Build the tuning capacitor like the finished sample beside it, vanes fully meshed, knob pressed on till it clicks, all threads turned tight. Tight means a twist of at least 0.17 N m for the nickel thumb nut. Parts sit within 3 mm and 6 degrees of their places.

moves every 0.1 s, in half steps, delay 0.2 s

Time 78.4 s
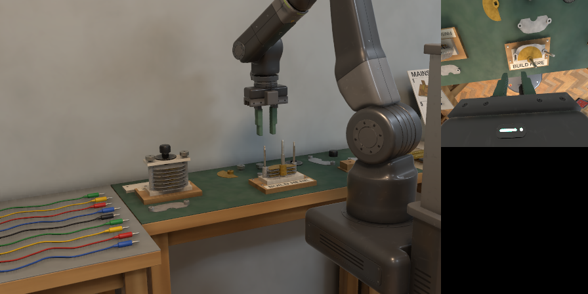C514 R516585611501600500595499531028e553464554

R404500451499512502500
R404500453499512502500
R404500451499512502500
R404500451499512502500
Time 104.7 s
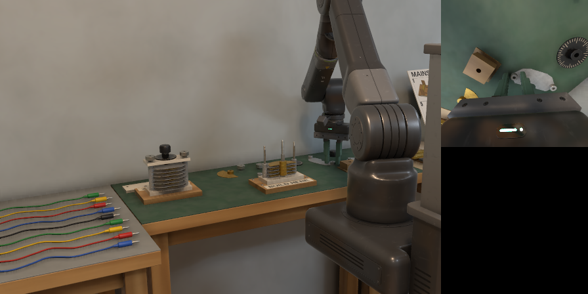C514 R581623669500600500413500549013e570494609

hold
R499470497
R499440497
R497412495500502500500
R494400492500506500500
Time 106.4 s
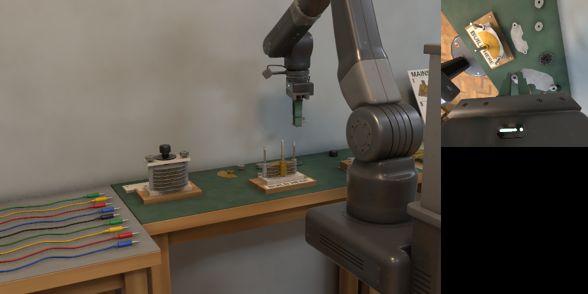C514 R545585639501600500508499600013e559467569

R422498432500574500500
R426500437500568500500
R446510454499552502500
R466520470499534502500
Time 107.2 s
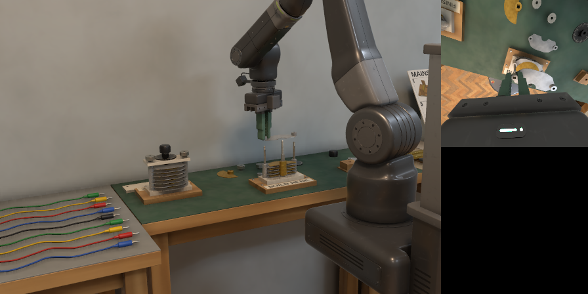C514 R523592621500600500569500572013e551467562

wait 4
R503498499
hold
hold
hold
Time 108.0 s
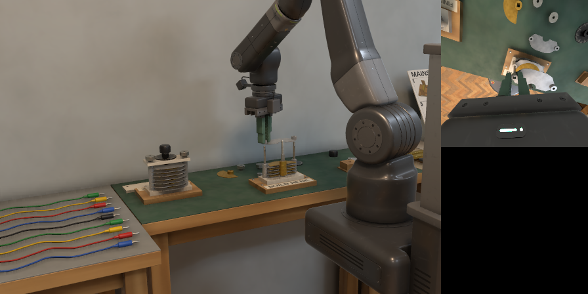C514 R523592621500600500569500572013e550467562

R503502499
R501506498
R501508498
R501510498
R503510499
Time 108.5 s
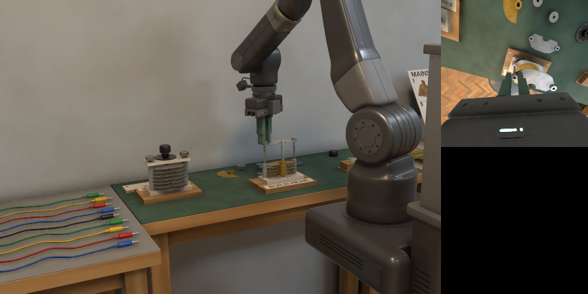C514 R523593621500600500569500572013e550467563

R503510499
R501506498
R501502498
hold
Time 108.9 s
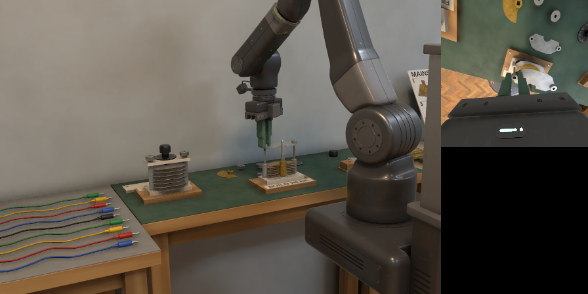C514 R523595621500600500569500572013e549468564

hold
R503516499
R503532499
R501542498
R501542498
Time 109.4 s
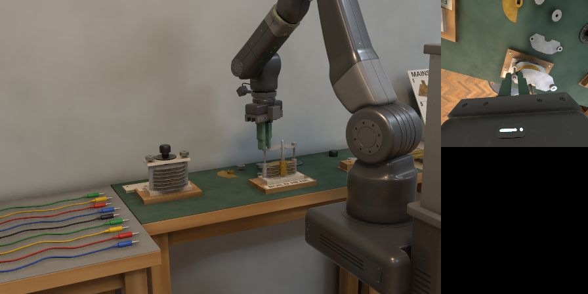C514 R523600621500600500569500572013e547469566

R500532500
R503520499
R503510499
hold
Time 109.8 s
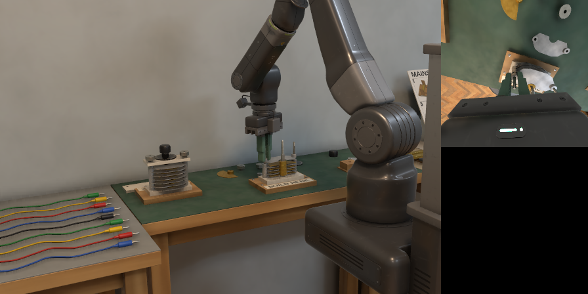C514 R523606621500600500569500572013e544472571

hold
R501498498500500500513
hold
hold
hold
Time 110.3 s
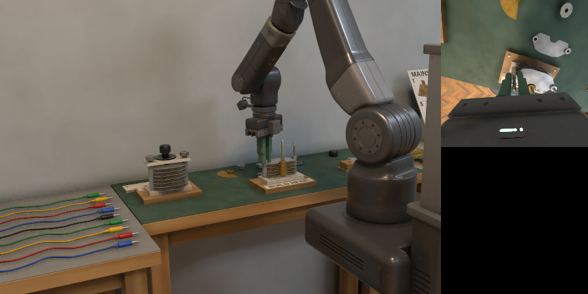C514 R523607621500600500569500572013e543473571

R501494498
R501472498
R503444499
R504416499
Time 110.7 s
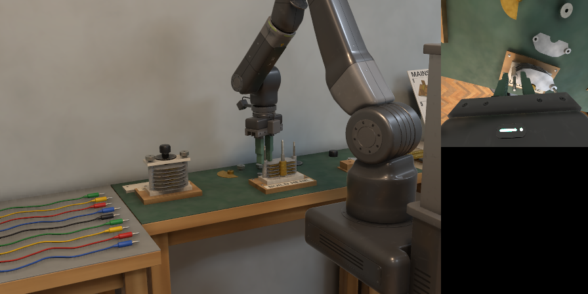C514 R523604621500600500569500572026e544472570

R511406504500502500508
R541426516500504500500
R574458531500506500500
R594482540498508499500
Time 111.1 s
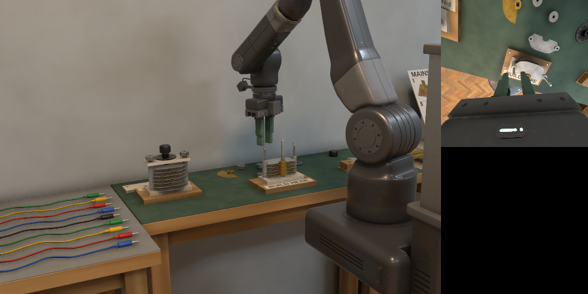C514 R525589622500600500570500571026e554465560

R599494544500508500500
R600500542501508498500
R600500542501510498500
R600500542501510498500
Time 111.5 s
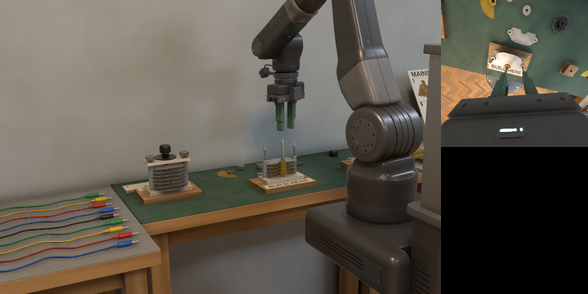C514 R547585631500600500574500567034e561465564

R601500544501508498500
R600500542500508500500
R599500544500510500500
R600500542501510498500
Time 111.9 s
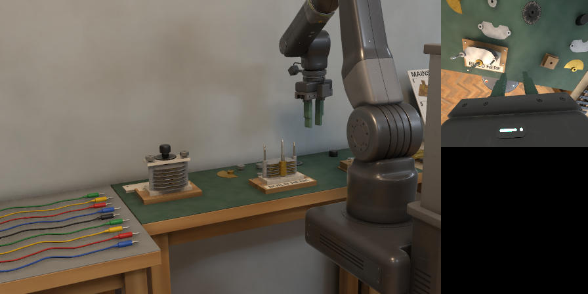C514 R566585640500600500578500563034e568466570

R598498541501508498500
R598498541503508499500
R598500541503508499500
R598510541501508498500
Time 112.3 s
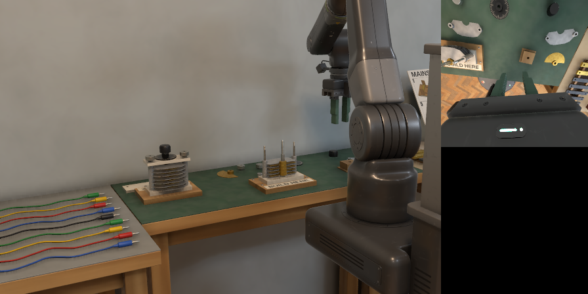C514 R587585649500600499582501557034e576470578

R594520540500508500500
R587540537500508500500
R576558532501508498500
R558578523
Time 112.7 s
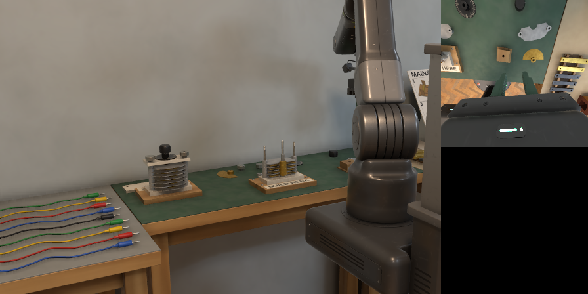C514 R608588658499600500585501552034e585476589

R539588515503504499500
R521580507
R506562500
R501534498500500500500
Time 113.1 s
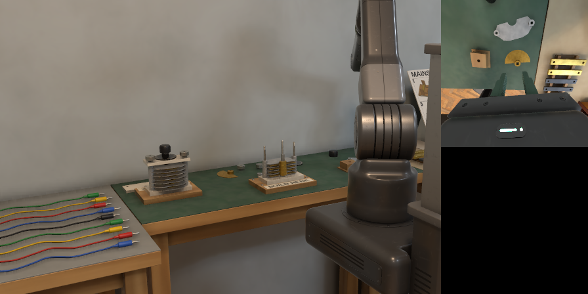C514 R619606663500600500587500549034e591486601

hold
hold
hold
hold
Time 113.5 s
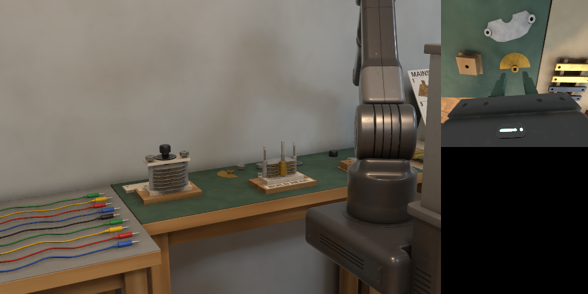C514 R620612663500600500587500549034e592488603

hold
R497498497
hold
R497498497
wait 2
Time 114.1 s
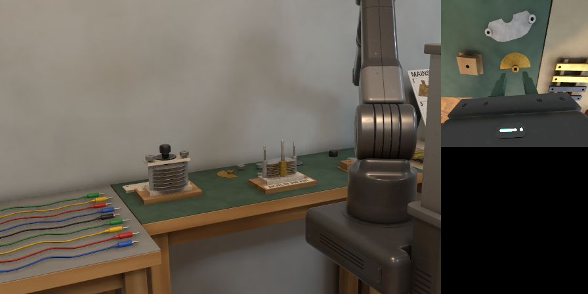C514 R619612663500600500587500549034e592488603

R501514498
R500532500
R500542500500502500500
R500538500
R501530498
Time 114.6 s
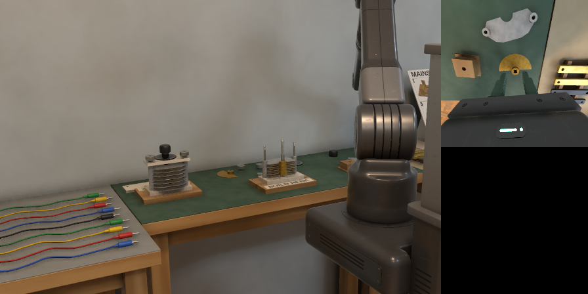C514 R619618664500600500588500548034e592492606

R501522498
hold
R499502497
hold
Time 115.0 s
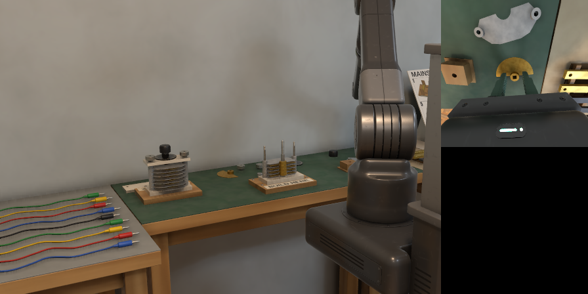C514 R620623664500600500588500548034e593495609

R499498497500502500466
hold
hold
hold
hold
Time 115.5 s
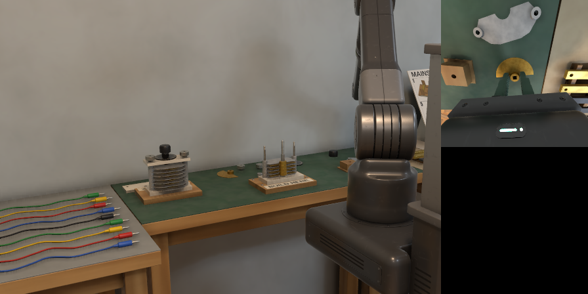C514 R620623664500600500588500547018e593495609

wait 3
R499472497
R499442497
R497414497
R494402494
R480396489
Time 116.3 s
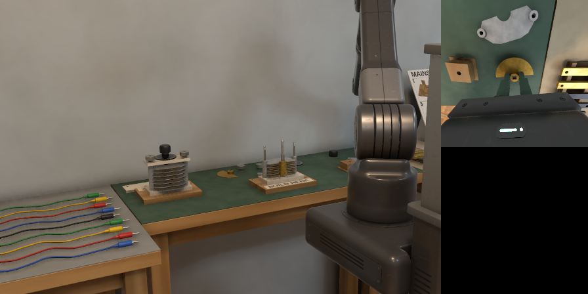C514 R620615664500600500588500547018e592489604

R468402483
R448416472
R432430463500502500500
R420450456
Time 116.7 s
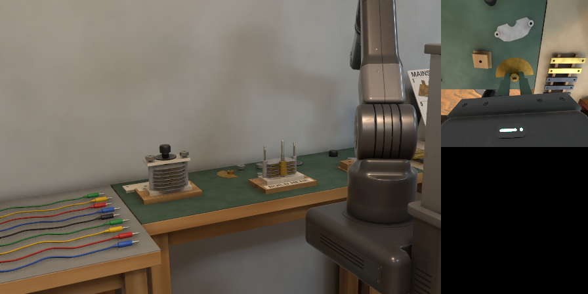C514 R615594661500600500588500547018e587478591

R412470454500502500500
R406486452500502500500
R405494449500504500500
R405498449
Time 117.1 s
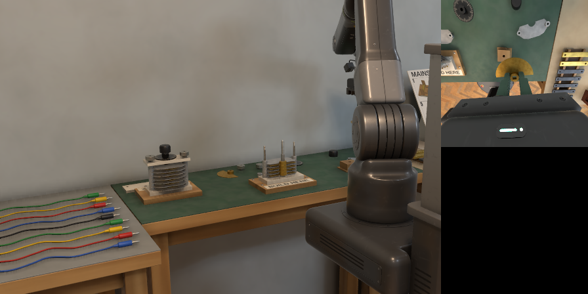C514 R597586653500600500589499546018e578470579

R407498450499502502500
R407498450499502502500
R407498450
R405498449500502500500
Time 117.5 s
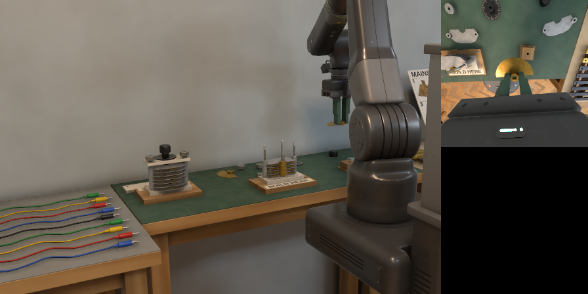C514 R575585641500600500590500544018e571466570

R404498451500504500500
R406500452499504502500
R409500451
R412498454499502502500
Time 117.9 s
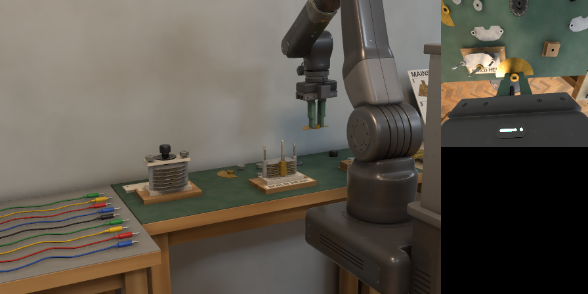C514 R554585631501600500591499542018e564464563

R420500456
R441510470499502502500
R464520482
R486516491
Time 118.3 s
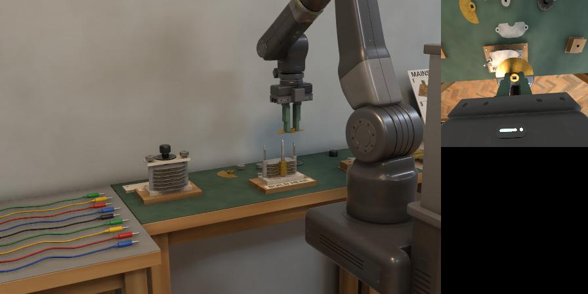C514 R539586623500600500591500541018e559464559

hold
hold
hold
hold
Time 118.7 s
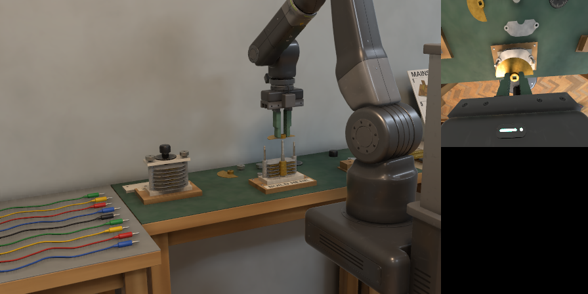C514 R536588621500600500592500540018e558464559

hold
R502500501
hold
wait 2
R503504499
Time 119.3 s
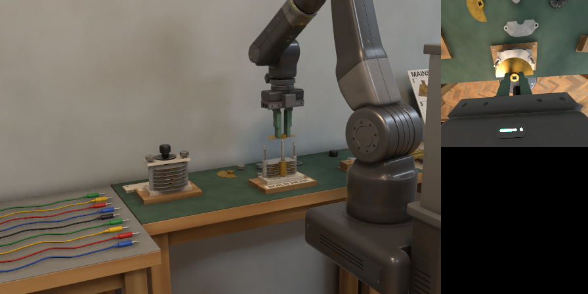C514 R536588621500600500592500540018e558464560

R503512499
R501516498
R500514500
R500508500
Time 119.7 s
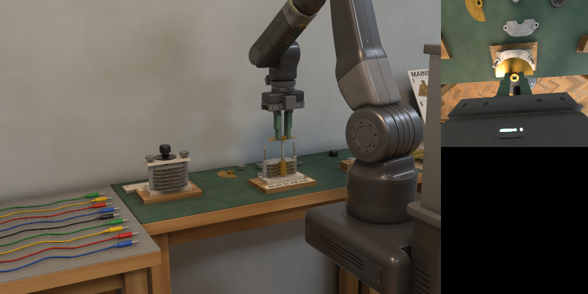C514 R536591621500600500592500540018e557465561

hold
hold
hold
R501518498
R501536496
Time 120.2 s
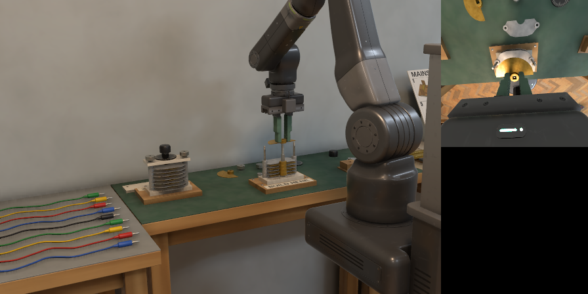C514 R536592621500600500592500540018e556465562

R501542498
R503534499
R503528497
R501524496
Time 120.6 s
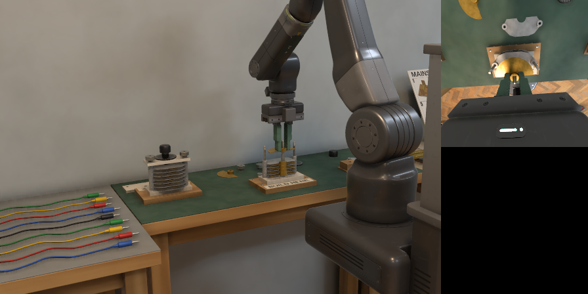C514 R536600621500600500592500540018e553468567

R501522498
R503520499
R503512499
hold
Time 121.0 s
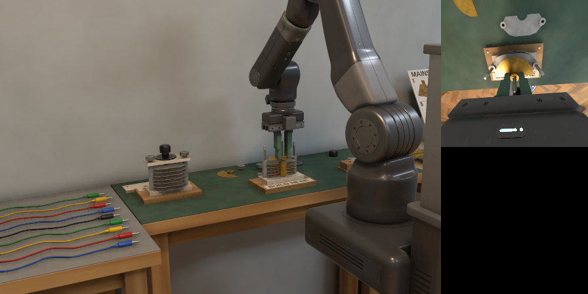C514 R536605621500600500592500540018e550470571

R501500498501500498500
hold
hold
R501500498500500500513
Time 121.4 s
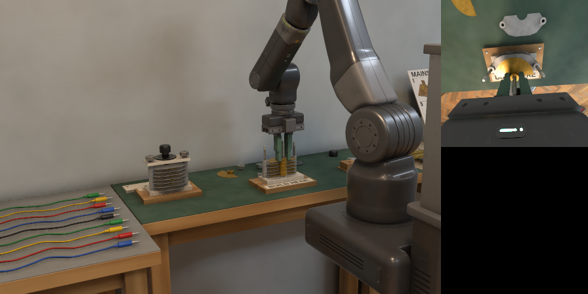C514 R536605621501600500592500540018e550470571

hold
hold
hold
hold
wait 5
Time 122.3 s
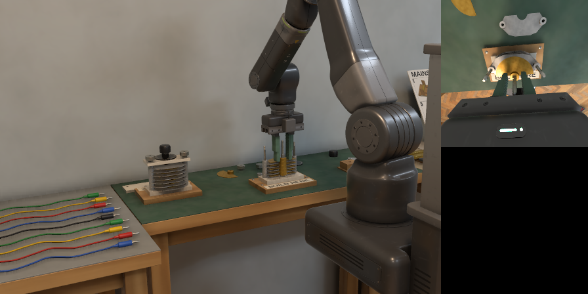C514 R536605621501600500592500540031e550470571

R503494499
R503472499
R501444498
R498416499502496501500
R497404501502488501497
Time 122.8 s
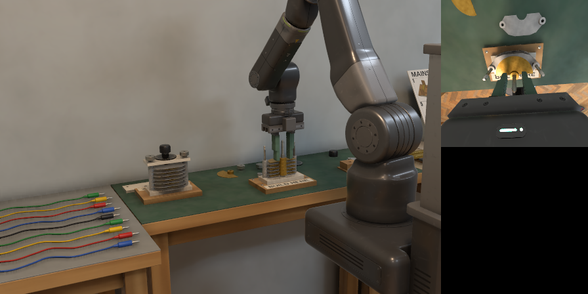C514 R536602621501600500592500540031e553468567

R494430511499462502500
R489466520499436502500
R484492524502424501500
R484498522504422501500
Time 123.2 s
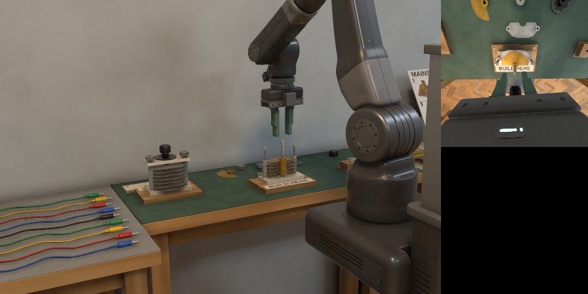C514 R535586623500600500582500557028e558464559

R485498520503422503500
R485500520501422504500
R484500522501420503500
R484500522501420503500
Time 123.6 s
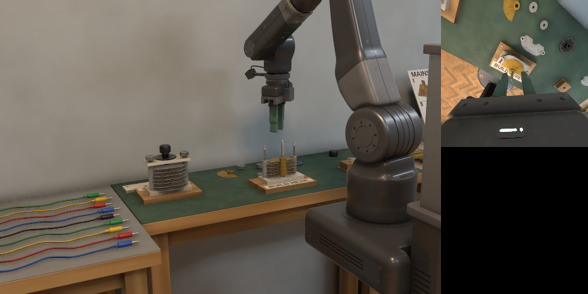C514 R532585628498600501538500593028e556465562

R485498520499422504500
R487500519499422504500
R487498521501422504500
R485498518499422504500
